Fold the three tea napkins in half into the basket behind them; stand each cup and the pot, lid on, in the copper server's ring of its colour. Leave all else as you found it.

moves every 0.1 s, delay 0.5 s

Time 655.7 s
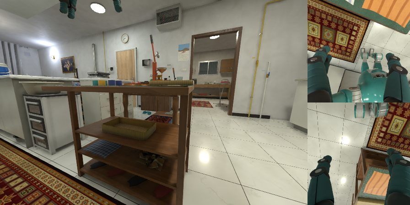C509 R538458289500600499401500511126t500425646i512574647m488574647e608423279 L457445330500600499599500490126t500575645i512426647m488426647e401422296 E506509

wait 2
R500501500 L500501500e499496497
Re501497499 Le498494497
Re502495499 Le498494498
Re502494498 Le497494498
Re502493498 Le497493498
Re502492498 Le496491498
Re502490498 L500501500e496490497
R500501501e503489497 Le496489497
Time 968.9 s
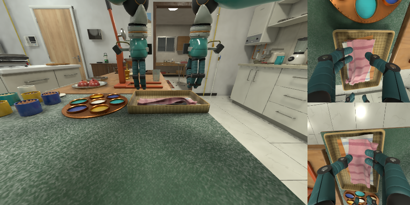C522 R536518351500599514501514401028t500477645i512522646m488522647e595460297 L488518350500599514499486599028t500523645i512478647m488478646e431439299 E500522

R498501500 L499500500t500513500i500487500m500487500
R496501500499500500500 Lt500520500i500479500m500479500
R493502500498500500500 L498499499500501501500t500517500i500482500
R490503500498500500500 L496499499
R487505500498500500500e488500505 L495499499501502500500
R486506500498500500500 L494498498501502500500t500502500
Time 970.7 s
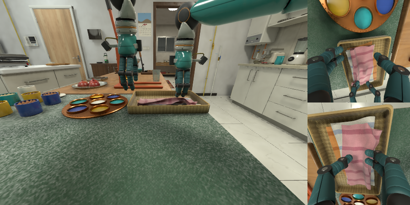C522 R525529350500600509501509400028t500477645i512522646m488522647e586466301 L479516347500599516511485598071t500545645i512456647m488457646e421436295 E500522

L486500494500506502500
R500500500 L487500495500506501500
L491500497
R500500500
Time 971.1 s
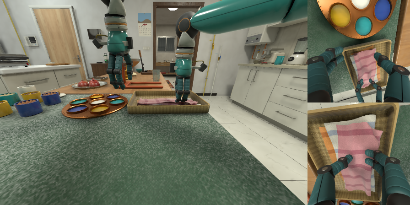C522 R526534350499600509501509400028t500477645i512522646m488522647e586468300 L472515345500599516520484597071t500545645i512456647m488457646e414435292 E500522

L500500500500500501500
hold
Rt500495500i500504500m500505500 L499500500
R500498500t500487500i500513500m500513500 L494500498500503501500
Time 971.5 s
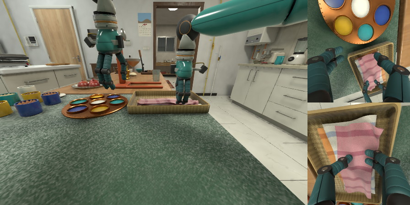C522 R527535350499600509501509400028t500477645i512522646m488522647e587469300 L466514342499599516529485594071t500545645i512456647m488457646e409435290 E500522

R500495500t500479500i500521500m500521500 L488500496500505501500
R500491500 L485500495500506502500
R500487500 L485500494499506502500
R500484500 L486500494499506502500
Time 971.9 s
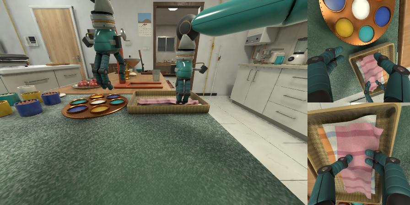C522 R527535350499600509501509400028t500477645i512522646m488522647e587469300 L466515342499599516529485594071t500545645i512456647m488457646e410435290 E500522

R501481499e501487500 L486500494500506503500e492496493
R503478497499500500500 L486500495500506503500e492496493
R506477494 L486500495499506503500e490499493
R510478487498500500500 L486501495499506503500e491500494
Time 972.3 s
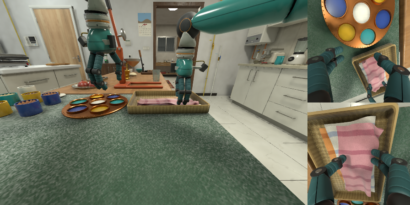C522 R527532350499600509501509400067t500457646i512541647m488541647e587467300 L461515340498599516537486592071t500545645i512456647m488457646e405435287 E500522

R515478481497500500500 L486500495500506503500e492497493
R518480477497500500500 L486500494500506503500e492498493
R519483475497500500500 L487500494500506503500
R517485475497500500500 L487501495499506504500
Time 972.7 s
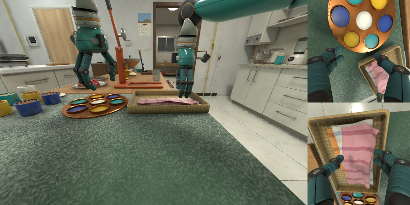C522 R528523349499600508501508400071t500455645i512544646m488544647e589461300 L455514338495599516545488588071t500545645i512456647m488457646e401434284 E500522

R516486476 L487501495499506504500
R516488476498500499500 L488501495500506503500
R516488476 L489500495500505503500
R516489475498500500500 L490500496499504503500
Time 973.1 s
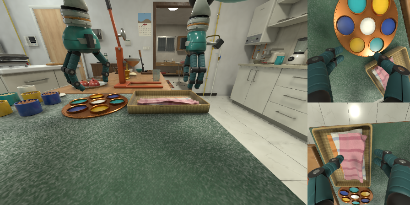C522 R535514340499600505501505400071t500455645i512544646m488544647e598457295 L448514335493598516554491584071t500545645i512456647m488457646e397433281 E500522

R516490474e519490483 L491501496499504503500
R516491474e518489482 L492501497500504503500
R515492475499500500500 L493501497500503502500
R513495477 L494501497500503502500
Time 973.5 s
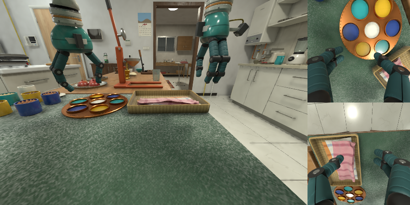C522 R542508329500600502501502400071t500455645i512544646m488544647e607453289 L443514333489598516562494578071t500545645i512456647m488457646e394433279 E500522

R511497480 L495501498500503502500
R509497485499500500500 L496500499
R507498488 L497500499500501501500
R504499492 L498500499
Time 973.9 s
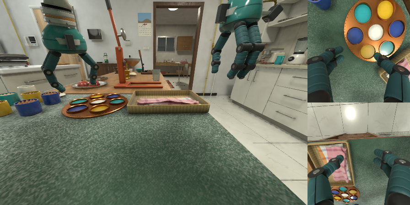C522 R549504318500600501501501400071t500455645i512544646m488544647e616449281 L439515331486598516567497575071t500545645i512456647m488457646e393433277 E500522

R502500495
R501500498 L499500500
hold
hold
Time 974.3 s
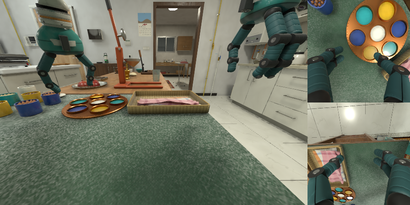C522 R554503310500600500501500400071t500455645i512544646m488544647e621448276 L437515330484597517569499572071t500545645i512456647m488457646e392433276 E500522

hold
B500501500
B500505500
R500500500 B501511500
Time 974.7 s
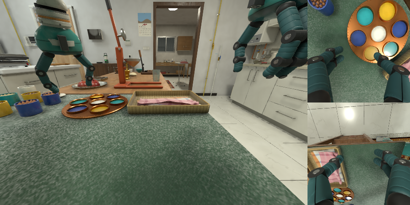C522 R555502308500600500501500400071t500455645i512544646m488544647e622448275 L436515330484597517569499572071t500545645i512456647m488457646e391433276 E500522

B501517501
B502522501
B502526501
B502529500
B503532500
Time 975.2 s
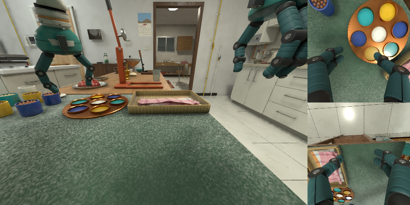C522 R554502308500600500501500400071t500455645i512544646m488544647e620448275 L435515330484597517569499572071t500545645i512456647m488457646e390433276 E500522

B503534501
B503536501
B503536501
B503534501
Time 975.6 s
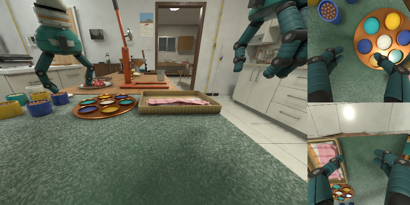C522 R550506313500600500501500400071t500455645i512544646m488544647e616452279 L431519335484597517570499572071t500545645i512456647m488457646e386437282 E500522

B502532501
B502530501
B502526501
B502522500
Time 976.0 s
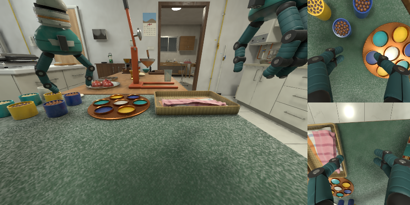C522 R551502307500600500499500400071t500455645i512544646m488544647e618448273 L433515331484597517570499571071t500545645i512456647m488457646e387433278 E500522

B502517500
B501512500
B500506500
hold
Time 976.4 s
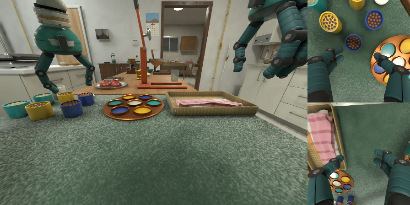C522 R553505308500600500501500400071t500455645i512544646m488544647e620451274 L434518331484597517570499572071t500545645i512456647m488457646e389436277 E500522

hold
hold
hold
hold
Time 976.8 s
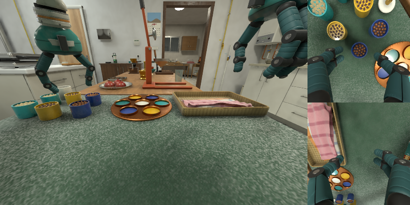C522 R551508306500600500500500400071t500455645i512544646m488544647e618454272 L433521329484597517570499571071t500545645i512456647m488457646e388438275 E500522

hold
hold
L500502500
L501504500
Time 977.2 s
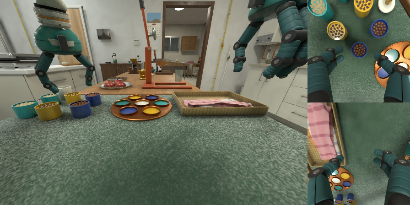C522 R552508306500600500500500400071t500455645i512544646m488544647e618454272 L433521329484597517570499572071t500545645i512456647m488457646e388438275 E500522

L502507501
L502511501499501500500
L502515501
L502518501
L502519500
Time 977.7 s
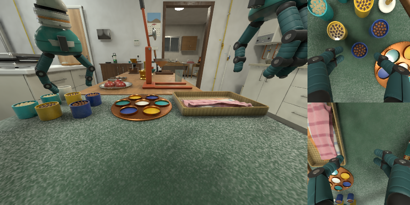C522 R552508306500600500500500400071t500455645i512544646m488544647e618454272 L433522329484597517570499572071t500545645i512456647m488457646e388439276 E500522

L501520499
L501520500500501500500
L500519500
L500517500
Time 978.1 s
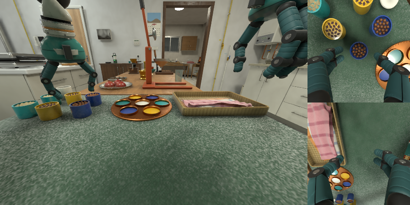C522 R552508306500600500500500400071t500455645i512544646m488544647e618454272 L434528330484597516571500571071t500545645i512456647m488457646e390441278 E500522

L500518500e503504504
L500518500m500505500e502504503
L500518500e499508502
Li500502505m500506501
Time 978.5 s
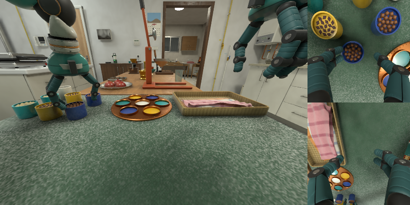C522 R552508306500600500500500400071t500455645i512544646m488544647e618454272 L435535329483597516571501570073t500545645i512456646m488453646e391445281 E500522

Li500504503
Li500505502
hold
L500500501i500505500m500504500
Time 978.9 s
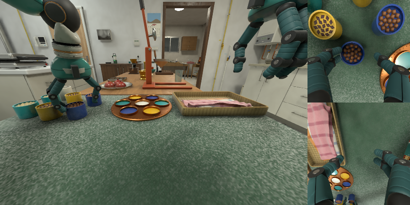C523 R553506309500600500501500400071t500455645i512544646m488544647e619452276 L435538331481597514570503571074t500545645i512453646m488454646e394444285 E500522

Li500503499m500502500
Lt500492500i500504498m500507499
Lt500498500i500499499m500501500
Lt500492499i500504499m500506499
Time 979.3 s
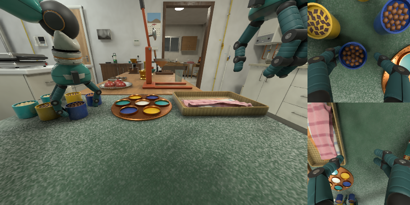C523 R553506309500600500501500400071t500455645i512544646m488544647e620452275 L436539331483597516570500571072t500545645i512455648m488456647e393445284 E500522

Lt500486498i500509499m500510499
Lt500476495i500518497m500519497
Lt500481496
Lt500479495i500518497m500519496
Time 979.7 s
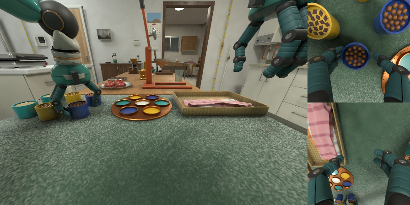C522 R552508306500600500500500400071t500455645i512544646m488544647e618454272 L435541330484597516571500570064t500541645i512459647m488461647e392447282 E500522

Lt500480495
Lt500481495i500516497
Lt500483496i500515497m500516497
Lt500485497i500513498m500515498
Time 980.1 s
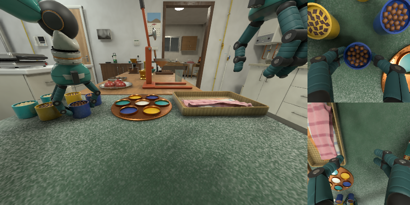C522 R552508306500600500500500400071t500455645i512544646m488544647e618454272 L435541330484597516571500570049t500533645i512465646m488467646e392447282 E500522

Lt500486497i500512498m500514498
L500499500t500486497m500513498
L500498500t500487497i500511498m500512498
L500495500
L500491500i500510499
L500487500t500488498m500511498
L501484500
L502481500
L504478500
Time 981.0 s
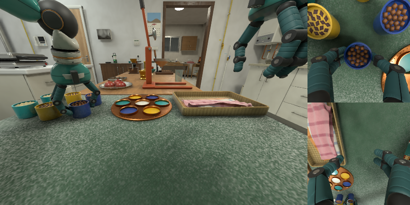C522 R552508306500600500500500400071t500455645i512544646m488544647e618454272 L435540330484597516571500570050t500533645i512465646m488467647e391446282 E500522

L509479501
L514483501t500489497i500509498m500510498
L519488502t500489498i500508499
L524492502e519493511
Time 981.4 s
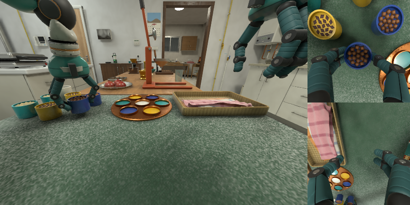C522 R552508306500600500500500400071t500455645i512544646m488544647e618454272 L435534329484597516571500570050t500533645i512465647m488467647e390443280 E500522

L525495501
L525498501
L525500502
L525500502
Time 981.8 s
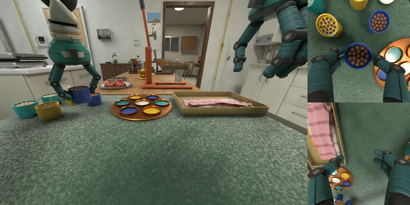C522 R552508306500600500500500400071t500455645i512544646m488544647e618454272 L440526330484597516571500570050t500534645i512466647m488467647e393440281 E500522

L525500501
L525500501
L525500502
L525500501
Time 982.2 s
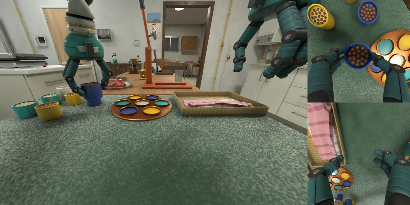C522 R552508306500600500500500400071t500455645i512544646m488544647e618454272 L451524331484597516571500570050t500534645i512465647m488467647e402439286 E500522

L524503501e521500508
L524507501e523503509
L521509502e519506508
L514511501e514506506
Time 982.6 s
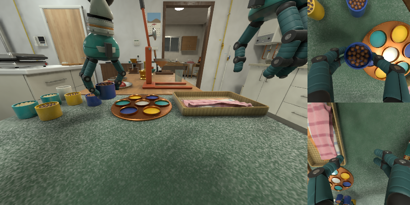C522 R552508306500600500500500400071t500455645i512544646m488544647e618454272 L462524331484597516571500570050t500534645i512465647m488467647e411440291 E500522

L507511500
L504510500
L502510500
L501507501
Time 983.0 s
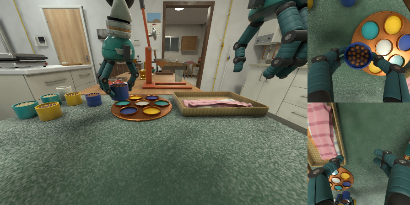C522 R552508306500600500500500400071t500455645i512544646m488544647e618454272 L473526332484597516571500570050t500534645i512465647m488467647e420442295 E500522

L500504500
hold
hold
hold
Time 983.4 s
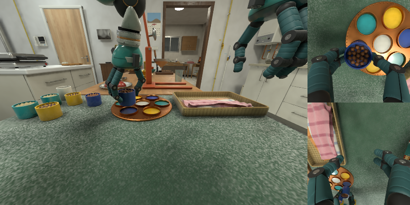C522 R552508306500600500500500400071t500455645i512544646m488544647e618454272 L476531332484597516571500570050t500534645i512465647m488467647e423444296 E500522

hold
L500501500
L501502501
L501504501
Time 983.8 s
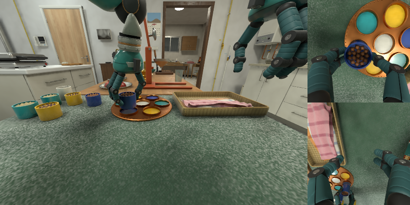C522 R552508306500600500500500400071t500455645i512544646m488544647e618454272 L476533332484597516571500570050t500534645i512465647m488467647e423445296 E500522

L501505500
L500507500
L500507500
L500507500
L500507500
L499507500
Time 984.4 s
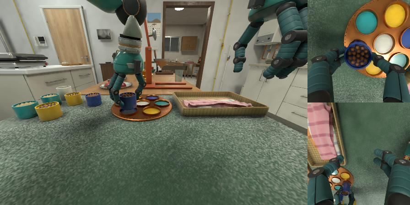C522 R552508306500600500500500400071t500455645i512544646m488544647e618454272 L476534333484597516571500570050t500534645i512465647m488467647e423446297 E500522

L500505500
L500504500
L500505500
hold
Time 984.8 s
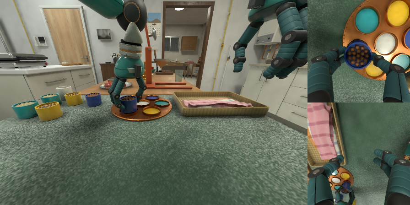C522 R552508306500600500500500400071t500455645i512544646m488544647e618454272 L476538333484597516571500570050t500534645i512465647m488467647e424448297 E500522

hold
L500505500t500494499i500504500m500505500
Lt500501500i500501500m500500501
L500504500t500502500i500499500m500499500
Lt500503500i500497500m500498500
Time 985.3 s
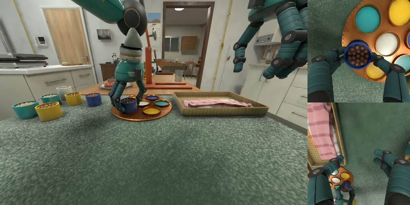C522 R552508306500600500500500400071t500455645i512544646m488544647e618454272 L476539333484597517571500570050t500533645i512465647m488467646e424448298 E500522

Lt500503500i500496500m500496500
Lt500508500i500492500m500492500
Lt500515500i500487500m500486500
hold
Lt500508500
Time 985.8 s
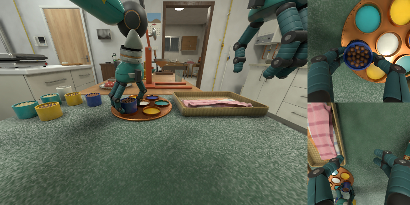C522 R552508306500600500500500400071t500455645i512544646m488544647e618454272 L476540333484597516571500570054t500536645i512463647m488465647e424449298 E500522

Li500498499
hold
hold
hold
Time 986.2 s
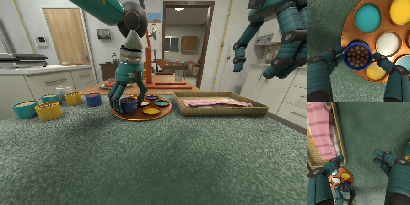C522 R552508306500600500500500400071t500455645i512544646m488544647e618454272 L476540333484597516571500570078t500548645i512452647m488453647e424449298 E500522

L499499500
L499498500
L500497500
hold
L500499500
L500498500
L500497500
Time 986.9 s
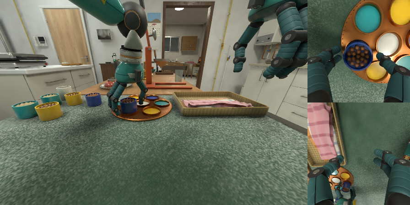C522 R552508306500600500500500400071t500455645i512544646m488544647e618454272 L476540333484597516571500570083t500551645i512450646m488450647e424449298 E500522

L500495500
L500491500
L500487500
L500484500
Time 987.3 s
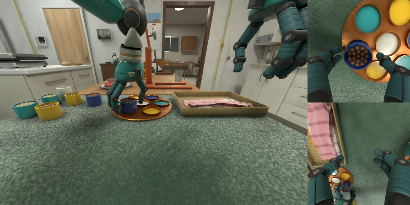C522 R552508306500600500500500400071t500455645i512544646m488544647e618454272 L476539333484597516571500570083t500551645i512450646m488450647e424448298 E500522

L497482502
L491482504
L484484508
L478489512e486492493
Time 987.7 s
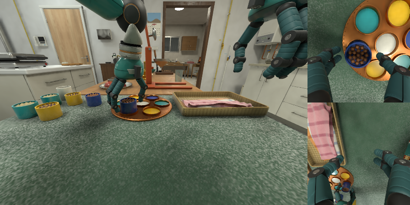C522 R552508306500600500500500400071t500455645i512544646m488544647e618454272 L476536333484597516571500570083t500551645i512450646m488450647e423446297 E500522

L474494514e484497494
L473498514e483502495
L474499514e484502495
L474502513e485503495
